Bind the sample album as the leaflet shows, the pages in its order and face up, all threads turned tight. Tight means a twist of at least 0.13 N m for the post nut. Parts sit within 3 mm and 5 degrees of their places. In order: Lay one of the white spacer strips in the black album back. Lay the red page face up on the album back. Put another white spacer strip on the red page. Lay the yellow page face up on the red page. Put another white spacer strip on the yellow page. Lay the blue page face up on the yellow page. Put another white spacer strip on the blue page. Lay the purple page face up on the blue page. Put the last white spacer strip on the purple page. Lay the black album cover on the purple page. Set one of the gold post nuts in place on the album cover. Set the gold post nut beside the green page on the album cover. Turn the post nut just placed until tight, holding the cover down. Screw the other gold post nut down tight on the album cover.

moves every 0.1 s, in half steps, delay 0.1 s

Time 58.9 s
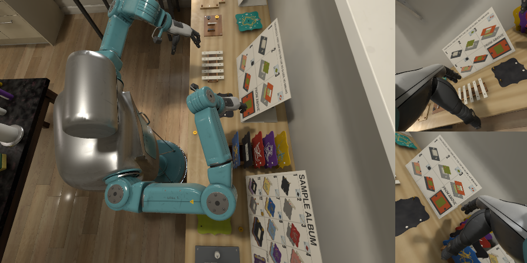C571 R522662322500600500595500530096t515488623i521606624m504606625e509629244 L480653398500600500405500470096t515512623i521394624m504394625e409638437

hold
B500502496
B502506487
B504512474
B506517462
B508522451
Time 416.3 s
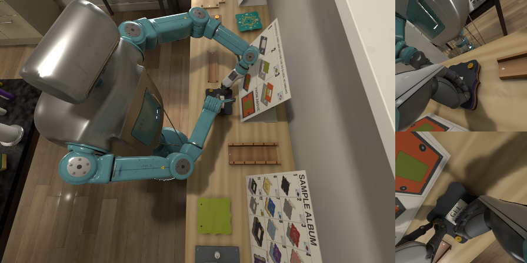C571 R517707366514539591494592461005t515536624i521557625m504557626e475661271 L530711380500600501579499562003t519461622i524445624m505440624e494645425

L503502495497486501500t498492497i499502499m500505498
L503502495497486501500t497502501i500496501m501500500
R499526497 L503504495497496501500t497509502i501491502m501496501
L503506495498508499500t497510502i500491502m501495501
L504506498500514500500t497511502i500493501
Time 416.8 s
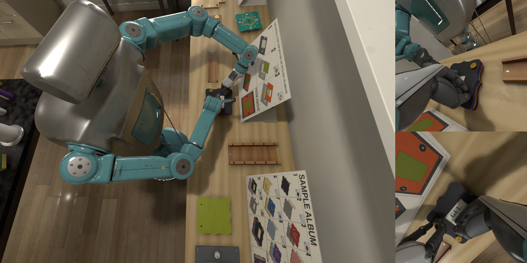C571 R517707366514540591494592461005t515536624i521557625m504557625e475661271 L530710379500600501573500568006t517462623i524441624m506440624e493645427

Rm500516503 L504508500500516500500t497511502i500498500
Lt498508501
L502504501t500497500i500503500m500503500
Lt500492500i500505500m500505500
Rm500516503 Lt501492500m500505500
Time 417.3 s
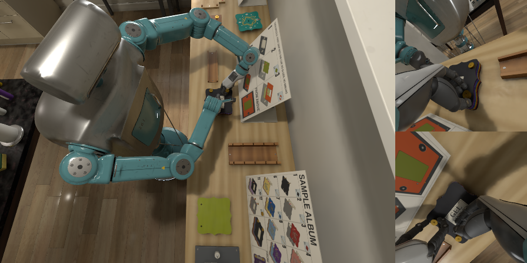C571 R517707366514539591494592461005t515536624i521557625m504557625e475661271 L530711379500600500579499561023t514474625i524436625m507436625e494645425

Lt500494500i500504500m500504500
Lt501493498i499502499m500502499
Lt502485495i499506498m499504498
Lt502483494i499507497m499505497
Lt502486495i499506498m500503498
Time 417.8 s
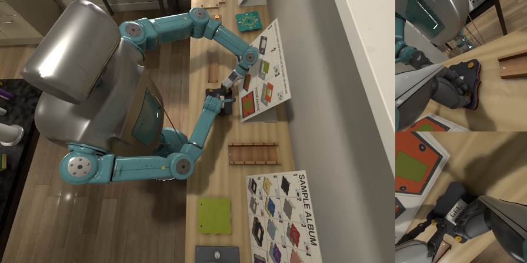C571 R517707366514540591494592461005t515537624i521557625m504557625e475661271 L530711379501600500579499561011t515467624i524440625m506442624e494645425

Lt501491498m500502500
Rm499516503 Lt500498500i500501500m500501500
L502510501t500497499i500501500
L502518501t501496498i500501500
L502524501499504502500t501495498i500502500m500502499
L502526501499518502500t501494498
L502526501502532501500t501492498i499503500m500503499
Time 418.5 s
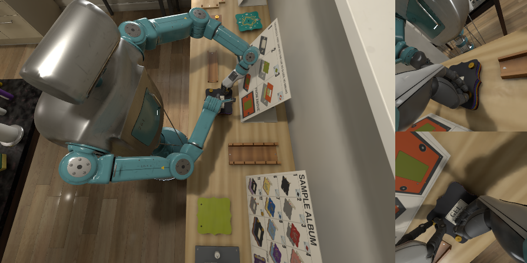C571 R517707366514539591494592461005t515536624i521557625m504557626e475661271 L530711379501600500580500560003t516462623i524443624m506444624e494645424

L502526501502548501500i499503499e522502462
L502526501502562501500t500490497i499504499
L502526501500568500500t500491497i499503499
L500526500500568500500t500492498
L502526501500566500500t500493498i499503499m500502499
